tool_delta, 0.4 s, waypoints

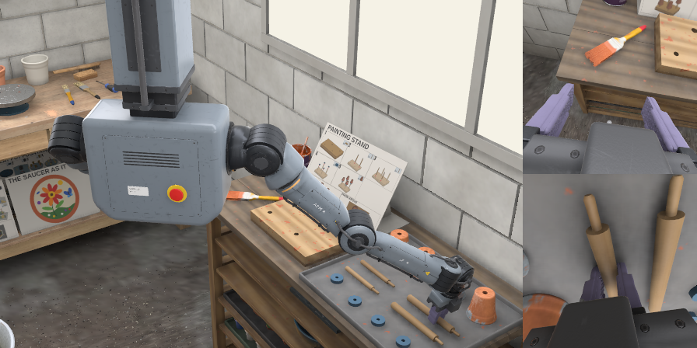R 506 1427 1706, -14 97 22, -85 0 -53, 21. L -281 1280 2318, 64 65 41, 54 1 -84, 94. Base. Camera 2300, 0 48 88, 100 1 0

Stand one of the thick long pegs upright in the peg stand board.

R493499479501501499479
